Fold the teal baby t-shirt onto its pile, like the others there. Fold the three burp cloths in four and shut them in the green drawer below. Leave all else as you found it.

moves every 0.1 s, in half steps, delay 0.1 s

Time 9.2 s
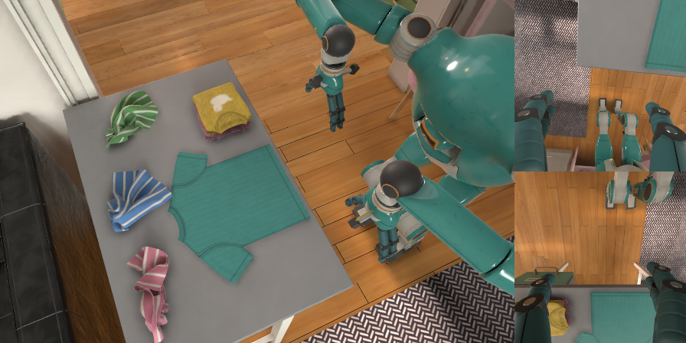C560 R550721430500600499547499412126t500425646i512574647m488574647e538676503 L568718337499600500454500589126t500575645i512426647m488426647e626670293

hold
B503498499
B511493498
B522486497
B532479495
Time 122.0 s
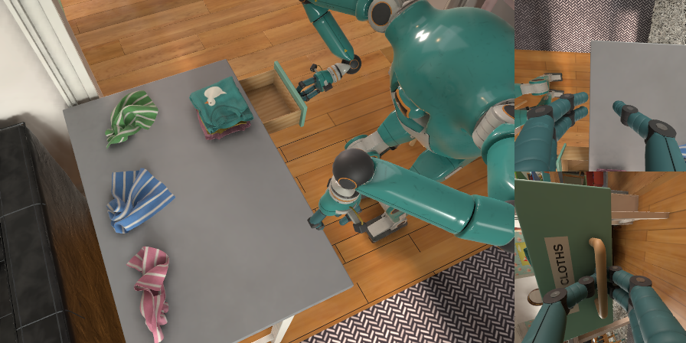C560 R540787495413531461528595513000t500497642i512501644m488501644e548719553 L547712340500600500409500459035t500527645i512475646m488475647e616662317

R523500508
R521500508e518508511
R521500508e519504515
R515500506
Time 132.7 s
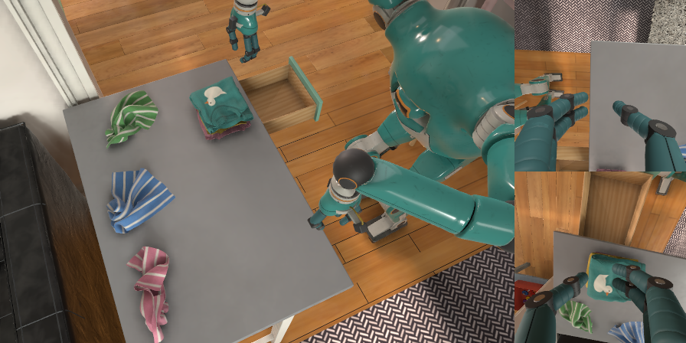C560 R493711469493600500559504419033t500474646i512525646m488525647e550638520 L547712340500600500409500459035t500527645i512475646m488475647e616662317

R510490453498528491500e472522482
R511492459500526492500e475522485
R508496471500520494500e480520489
R505498481499512496500e487512493
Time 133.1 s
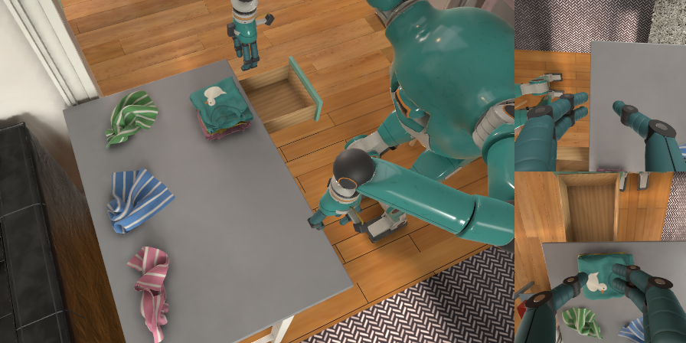C560 R495710460499600500543501410033t500474646i512525646m488525647e545642516 L547712340500600500409500459035t500527645i512475646m488475647e616662317

R503500490e494506498
R501500496500502500500
hold
hold
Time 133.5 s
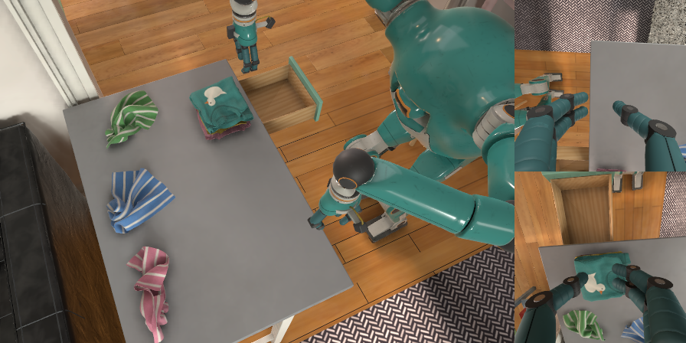C560 R496710459500600500541500409033t500474646i512525646m488525647e544643516 L547712340500600500409500459035t500527645i512475646m488475647e616662317

B501500500
B508500500
B520502500
B533503499
B545504499
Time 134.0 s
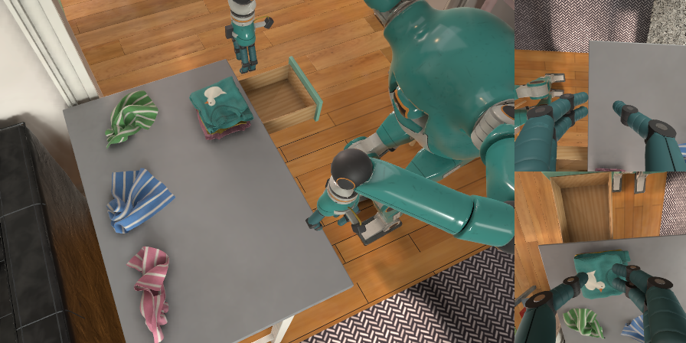C560 R489710456500600500541500409033t500474646i512525646m488525647e537643513 L540712336500600500409500459035t500527645i512475646m488475647e610662314

B555505499
B560506499
B562506499
B559506499
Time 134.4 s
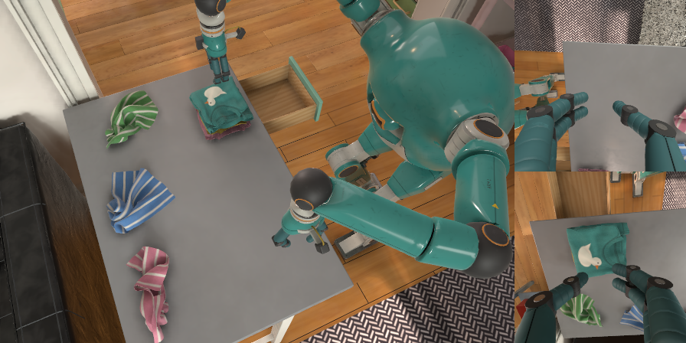C560 R470710445500600500540500409033t500474646i512525646m488525647e516643500 L521712326500600500409500459035t500527645i512475646m488475647e587662301

B554505499
B546504500
B535503500
B522502500
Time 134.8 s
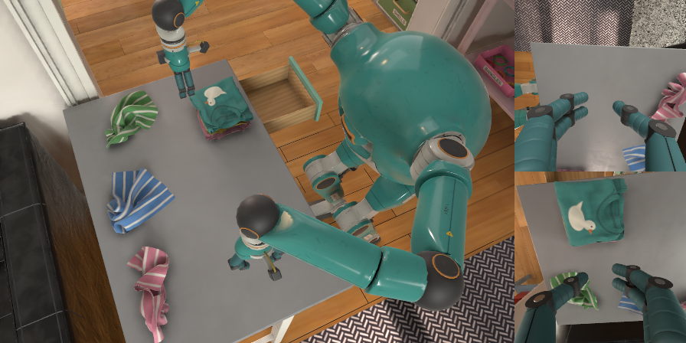C560 R450710434500600500540500408033t500474646i512525646m488525647e498643490 L501713314500600500409500459035t500527645i512475646m488475647e569662291

hold
R505496503
hold
hold
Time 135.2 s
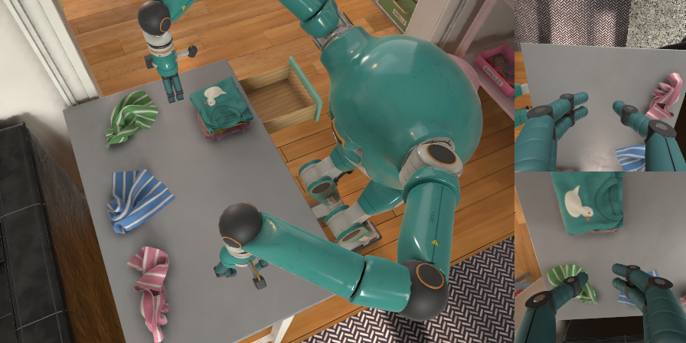C560 R448710433500600500540500408033t500474646i512525646m488525647e496643489 L498712313500600500409500459035t500527645i512475646m488475647e568662290

hold
hold
hold
B501500499
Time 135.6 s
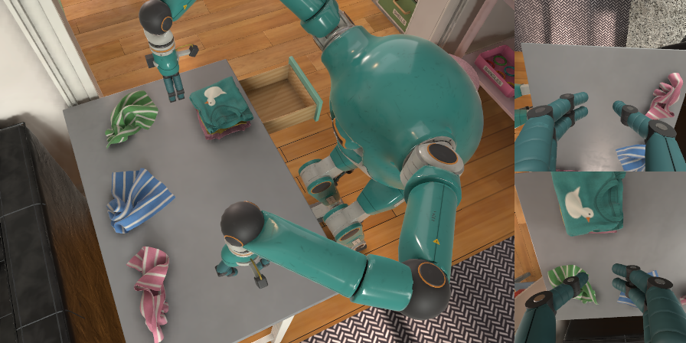C560 R448710433500600500540500408033t500474646i512525646m488525647e496643489 L498712313500600500409500459035t500527645i512475646m488475647e568662290

B511498494
B526494486
B539491479
B544489476
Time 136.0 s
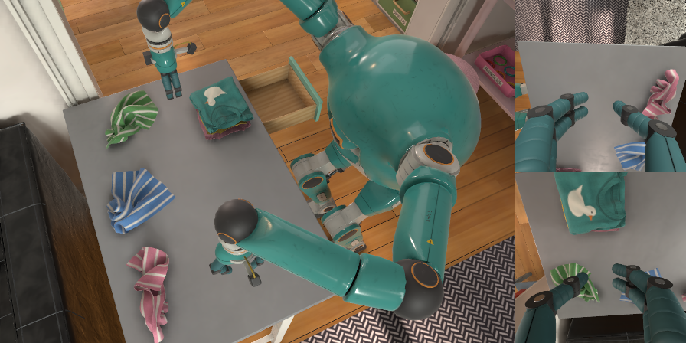C560 R439710437500600500537500407033t500474646i512525646m488525647e489643491 L485712315500600500407500463035t500527645i512475646m488475647e554662290

B540491479
B527494486
hold
hold
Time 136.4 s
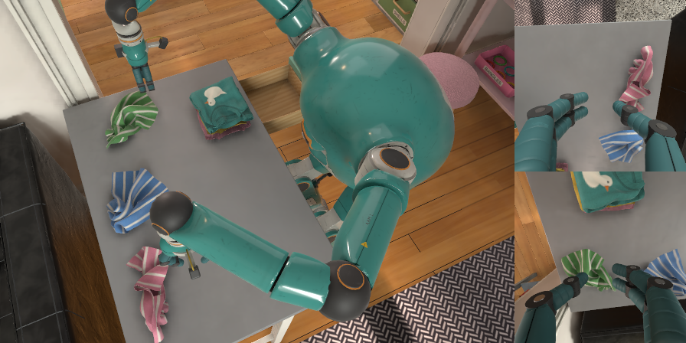C560 R426710441500600500533500405033t500474646i512525646m488525647e480643494 L467713318501600500406501467035t500527645i512475646m488475647e535662290

hold
hold
hold
hold
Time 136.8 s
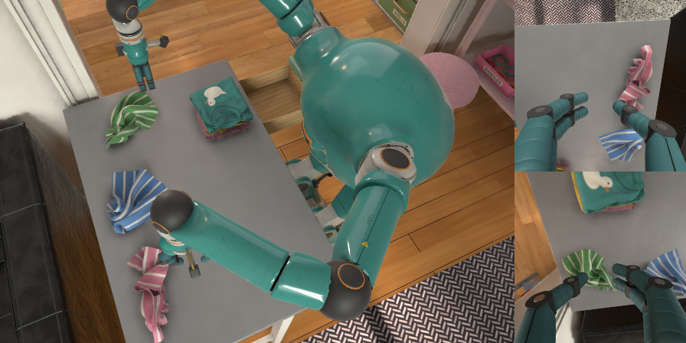C560 R428710441500600500533500406033t500474646i512525646m488525647e481643494 L469712318500600500406500467035t500527645i512475646m488475647e536662290

hold
hold
hold
hold
